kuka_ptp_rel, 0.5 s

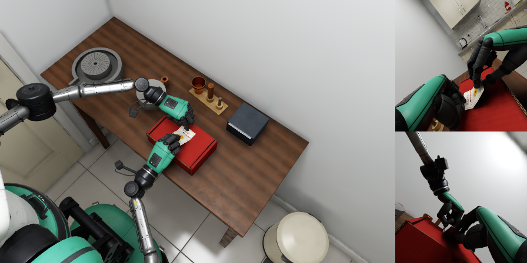R joints 18 35 -55 114 -68 -56 92, 518 -82 926, 87 1 -50, 50 3 87, 0, tips 14 39 125, 23 54 125, 6 54 125, -10 42 60, -21 40 55. L joints 71 18 -75 59 122 -44 -68, 588 -76 906, 8 -42 -90, -16 89 -43, 0, tips 21 -44 80, 17 -49 125, 6 -43 74, -10 -40 66, -23 -38 59. Torso joints 275. Base. Camera 227 -416 1882, 34 27 -90, 62 -78 0

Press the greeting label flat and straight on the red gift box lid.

R: PTP_REL {A1 -0.15, A2 -0.08, A3 -0.13, A4 -0.52, A5 -0.61, A6 0.07, A7 0.65}
R: GRIP(17.5)
R: SET_thumb({thumb_x 0.5, thumb_y -10.8, thumb_z -0.8})
R: SET_index({index_x 0.0, index_y 5.8, index_z 0.0})
R: SET_middle({middle_x 0.0, middle_y 6.9, middle_z 0.0})
R: SET_ring({ring_x 0.0, ring_y -2.0, ring_z 3.1})
R: SET_little({little_x -0.4, little_y -1.0, little_z 2.8})
L: PTP_REL {A1 -1.01, A2 4.12, A3 -1.22, A4 8.25, A5 -2.20, A6 3.23, A7 4.07}
L: SET_index({index_x 0.1, index_y 1.5, index_z -1.1})
